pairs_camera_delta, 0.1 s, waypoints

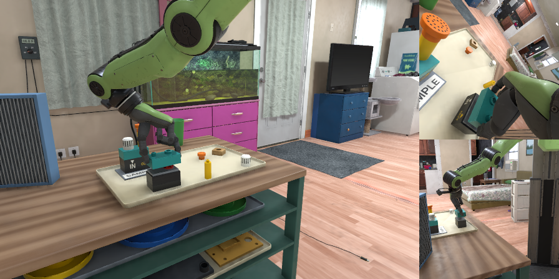R -121 41 682, 17 99 0, 87 -15 48, 47, tips 13 6 124, 15 91 126, 6 45 63, -10 43 56. Base. Camera 302, -1 -97 -26

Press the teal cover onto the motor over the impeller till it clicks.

position x=-2 y=+10 z=+2 rotation rx=+0.3 ry=+0.3 rz=+1.5 grip=-14 thumb thumb_x=+3 thumb_y=+32 thumb_z=-4 index index_x=+2 index_y=-34 index_z=-3 middle middle_x=+0 middle_y=+0 middle_z=+0 ring ring_x=+0 ring_y=+0 ring_z=+1 | base forward=+0 left=+0 turn_left=+0.0
